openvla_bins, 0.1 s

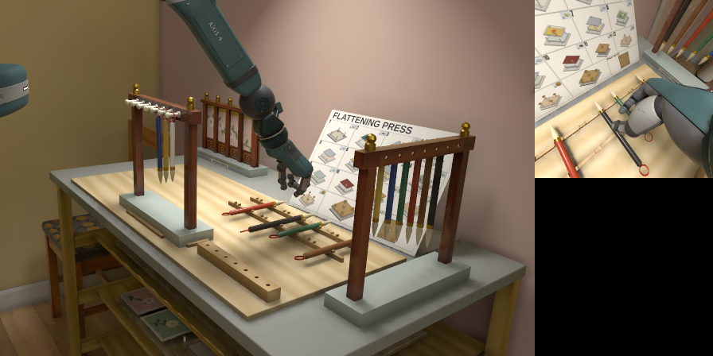R 55 25 1175, -13 69 72, 84 46 -29, 9, tips 15 30 125, 15 64 126, 7 44 74. Base. Camera 462, 5 -96 -28

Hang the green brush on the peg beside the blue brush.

134 137 124 134 147 140 22 128 128 128 128 128 128 128 128 128 128 128 128
